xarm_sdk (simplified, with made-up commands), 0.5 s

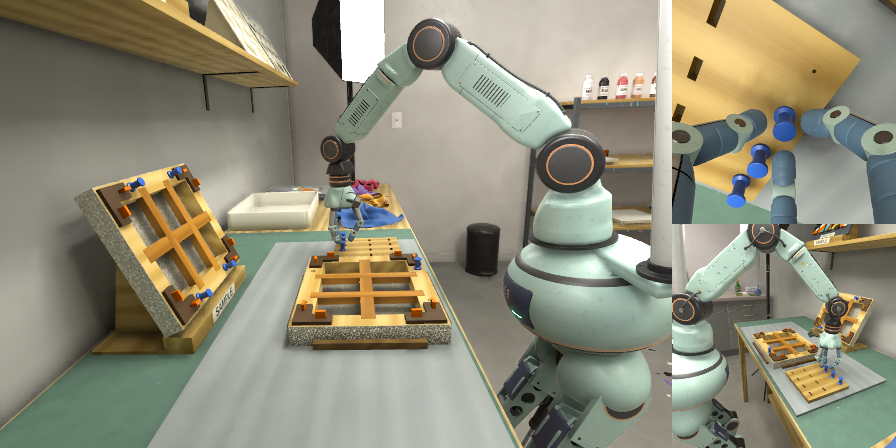R 462 -249 67, -1 1 -100, 100 1 -1, 28, tips 0 -22 147, 19 11 147, -19 11 147. Base. Camera 418 848 398, 5 -97 -26, -100 -5 -4
arm.set_servo_cartesian([461.9, -248.8, 66.7, -179.2, -0.4, 90.3])
arm.set_gripper_position(167)
arm.move_thumb(0.0, -22.0, 146.8)
arm.move_index(19.2, 11.0, 146.7)
arm.move_middle(-18.9, 10.7, 146.7)
base.move(0.0, 0.0, 0.0)

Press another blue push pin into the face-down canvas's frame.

arm.set_servo_cartesian([463.2, -250.0, 43.7, -179.6, -0.1, 90.4])
arm.set_gripper_position(168)
arm.move_thumb(0.0, -22.8, 146.9)
arm.move_index(19.3, 11.2, 146.8)
arm.move_middle(-19.2, 10.6, 146.6)
base.move(-0.1, 0.0, 0.0)
